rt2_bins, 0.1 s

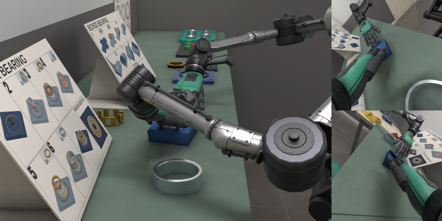R 499 -40 6, -1 15 -99, -3 99 15, 28, tips 56 104 74, 27 143 96, 5 151 104, -18 145 97, -40 123 85. L 490 225 18, 0 -6 -100, -6 100 -6, 31, tips 56 -104 75, 27 -143 97, 5 -155 97, -18 -145 97, -40 -122 85. Base. Camera 161 1061 426, 34 -88 -32, -93 -36 -1

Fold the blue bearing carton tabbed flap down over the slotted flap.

0 127 131 128 128 128 128 190 128 128 128 128 128 128 128 128 128 128 128 128 128 128 128 128 128 128 128 128 128 176 128 128 128 128 128 128 128 129 129 128 128 128 128 128 128 128 128 128
